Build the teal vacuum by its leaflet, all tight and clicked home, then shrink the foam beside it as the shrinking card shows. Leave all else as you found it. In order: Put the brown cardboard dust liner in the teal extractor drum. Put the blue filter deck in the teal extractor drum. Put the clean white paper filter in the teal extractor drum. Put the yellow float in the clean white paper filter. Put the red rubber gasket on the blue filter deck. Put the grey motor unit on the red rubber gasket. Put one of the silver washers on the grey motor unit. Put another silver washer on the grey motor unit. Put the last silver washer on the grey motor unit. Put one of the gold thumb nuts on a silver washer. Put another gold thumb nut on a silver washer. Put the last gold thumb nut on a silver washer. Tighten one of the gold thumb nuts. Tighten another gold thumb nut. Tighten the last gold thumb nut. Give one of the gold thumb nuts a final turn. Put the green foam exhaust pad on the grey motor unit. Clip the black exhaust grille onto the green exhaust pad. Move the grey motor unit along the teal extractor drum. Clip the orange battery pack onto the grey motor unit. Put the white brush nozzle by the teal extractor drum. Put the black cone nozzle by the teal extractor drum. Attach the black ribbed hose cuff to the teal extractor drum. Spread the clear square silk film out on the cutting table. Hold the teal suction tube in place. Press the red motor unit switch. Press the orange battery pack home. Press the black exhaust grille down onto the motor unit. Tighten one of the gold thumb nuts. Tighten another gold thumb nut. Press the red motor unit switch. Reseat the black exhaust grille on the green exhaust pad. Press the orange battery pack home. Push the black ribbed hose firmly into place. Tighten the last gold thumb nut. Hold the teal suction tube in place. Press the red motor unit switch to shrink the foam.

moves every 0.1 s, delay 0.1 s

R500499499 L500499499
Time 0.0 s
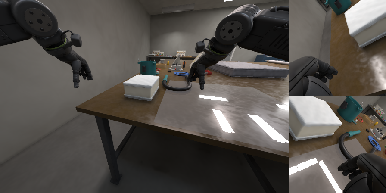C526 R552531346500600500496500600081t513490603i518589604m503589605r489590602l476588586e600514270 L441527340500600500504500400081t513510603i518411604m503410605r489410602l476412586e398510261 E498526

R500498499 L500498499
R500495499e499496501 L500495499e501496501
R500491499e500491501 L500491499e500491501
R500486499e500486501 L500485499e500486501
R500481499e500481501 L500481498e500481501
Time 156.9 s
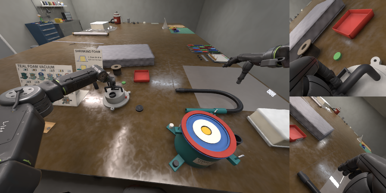C543 R595554344497597525488474596081t513490603i518589604m503590605r489590602l476588586e626536242 L441609393500600500489500401002t515469604i518454606m504455606r490452601l477456591e406556301 E505543

L500470497e501487500
L500481497t503465479l501501500e502493502
Le503499503
hold
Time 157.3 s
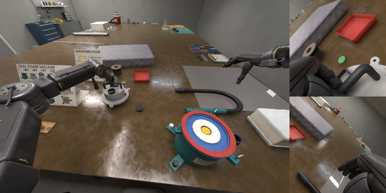C543 R595554344497597525488474596081t513490603i518589604m503590605r489590602l476588586e626536242 L441603393500600500489500401002t515469604i518454606m504455606r490452601l478456591e405553301 E505543

hold
hold
hold
hold
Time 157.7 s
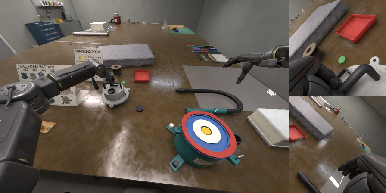C543 R595554344497597525488474596081t513490603i518589604m503590605r489590602l476588586e626536242 L441603393500600500489500401002t515469604i518454606m504455606r490452601l478456591e405553301 E505543

L500497497
hold
hold
hold
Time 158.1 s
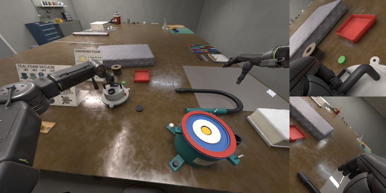C543 R595554344497597525488474596081t513490603i518589604m503590605r489590602l476588586e626536242 L441603393500600500489500401002t515469604i518454606m504455606r490452601l478456591e405553301 E505543

hold
L519485484500507500500
L538474471500514500500t502466479l500501499e494487495
L552465460501519500500e494484496
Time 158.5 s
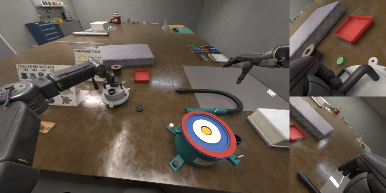C543 R595554344497597525488474596081t513490603i518589604m503590605r489590602l476588586e626536242 L444602390500600500485500401002t515469604i518454606m504455606r490453601l478456591e405553300 E505543

L555463456500521500500e496483496
L556463456500521500500e500487499
L555464457500521500500e504485501
L555464457500521500500e507486503
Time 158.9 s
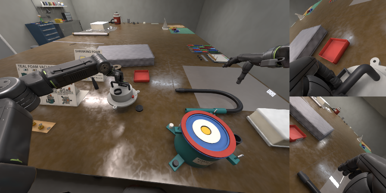C543 R595554344497597525488474596081t513490603i518589604m503590605r489590602l476588586e626536242 L465589375500600501459501409002t515469604i518454606m504455606r490452601l477456591e402547299 E505543

L555464456500521500500e510486505
L555463456500522500500e515486508
L556463456500522500500e518484509
L556463456500522500500e522483510
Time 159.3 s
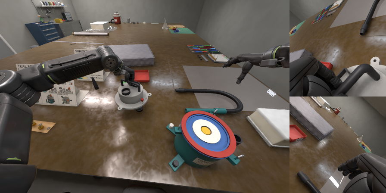C543 R595554344497597525488474596081t513490603i518589604m503590605r489590602l476588586e626536242 L481579363500600502440501420002t515469604i518454606m504455606r490452601l477456591e405543300 E505543

L555463456500521500500e524482510
L555464456499521500500t501466480i498524487e529481511
L555464456499521500500e532481511
L555464457500521500500e535483511
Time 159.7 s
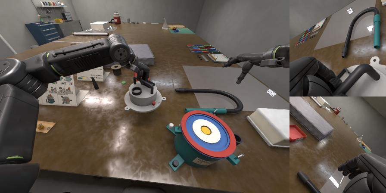C543 R595554344497597525488474596081t513490603i518589604m503590605r489590602l476588586e625536242 L500568349500600502422501437002t514469604i518454606m504455606r490452601l477456591e412537303 E505543

L555464456500521500500e539484511
L556468456500522500500e542485510
L556472455500522500500e545488509
L558481454500523500500e549492508
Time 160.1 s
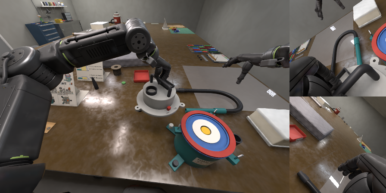C543 R595554344497597525488474596081t513490603i518589604m503590605r489590602l476588586e625536242 L519558334499600502409500459002t514469604i517454606m504455606r490452601l477456591e425531307 E505543

L558488453500523499500e550494506
L559493453500523499500e553497504
L559495452501523499500e556499502
L559496452501523500500e560500498
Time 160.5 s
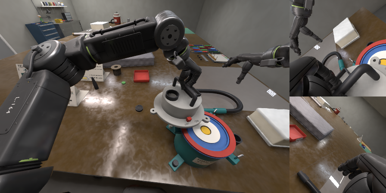C543 R595554345497597525488474596081t513490603i518589604m503590605r489590602l476588586e625536243 L540554319500600502401500485001t514469604i517454606m504455606r490452601l477456591e442528309 E505543

L559498452500523500500e560498493
L556501455500522499500e556491487
L549504460500519499500e549486483
L532504473501513499500e533489486
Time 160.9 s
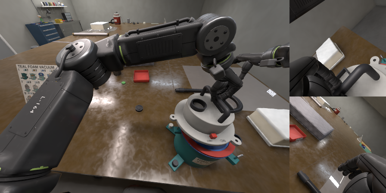C543 R595554345497597525488474596081t513490603i518589604m503590605r489590602l476588586e625536243 L560555304500600502401500512001t514469604i517454606m504455606r490452601l477456591e461527308 E505543

L515501485e517494492
L503498495e506498497
Le502499499
hold
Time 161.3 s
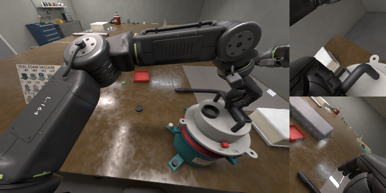C543 R594554345496597525488474596081t513490603i518589604m503590605r489590602l476588586e624536243 L566557299501600503402500520001t514468604i517454606m504455606r490452601l477456591e469524304 E505543

hold
hold
hold
L497497499
